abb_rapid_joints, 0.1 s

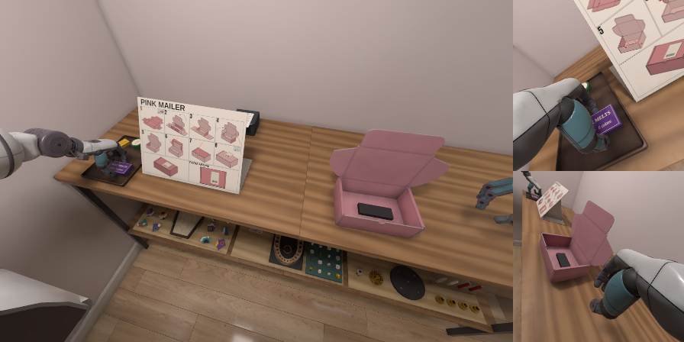R joints 20 60 12 94 98 -75 -46, 598 -545 149, 6 19 -98, 70 69 18, 28, tips 21 34 153, 30 82 155, 6 82 155. L joints 67 91 -79 90 92 -23 -2, 567 712 25, 1 0 -100, -100 0 -1, 32, tips 22 -20 153, 22 -90 154, 9 -54 87. Torso joints 517. Base. Head 14 49. Camera 164 19 637, 64 16 -75, 25 -97 0
T_ROB_R: MoveAbsJ [20.4,60.5,11.6,93.7,97.9,-74.8,-45.7], vmax, fine, tool0;
T_ROB_R: g_MoveTo 27.5;
T_ROB_R: Set_thumb [21.5,34.2,152.9];
T_ROB_R: Set_index [30.2,82.1,154.7];
T_ROB_R: Set_middle [5.8,82.2,154.7];
T_ROB_L: MoveAbsJ [67.1,91.0,-79.3,90.2,91.7,-22.9,-1.5], vmax, fine, tool0;
T_ROB_L: g_MoveTo 32.1;
T_ROB_L: Set_thumb [21.5,-19.6,153.1];
T_ROB_L: Set_index [22.3,-90.0,154.4];
T_ROB_L: Set_middle [8.9,-54.3,87.0];
Set_torso [517.0];
Set_base [0.0,0.0,0.0];
Set_head [14.3,48.8];

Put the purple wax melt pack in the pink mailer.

T_ROB_R: MoveAbsJ [20.5,60.5,11.5,93.8,97.9,-74.8,-45.6], vmax, fine, tool0;
T_ROB_R: g_MoveTo 28.0;
T_ROB_R: Set_thumb [21.6,33.6,152.7];
T_ROB_R: Set_middle [5.7,82.8,155.1];
T_ROB_L: MoveAbsJ [67.0,90.9,-79.4,90.1,91.6,-22.7,-1.5], vmax, fine, tool0;
T_ROB_L: g_MoveTo 17.3;
T_ROB_L: Set_thumb [22.4,-31.6,152.1];
T_ROB_L: Set_index [24.0,-78.3,152.3];
T_ROB_L: Set_middle [8.9,-54.3,83.0];
Set_base [-0.1,-0.1,0.0];
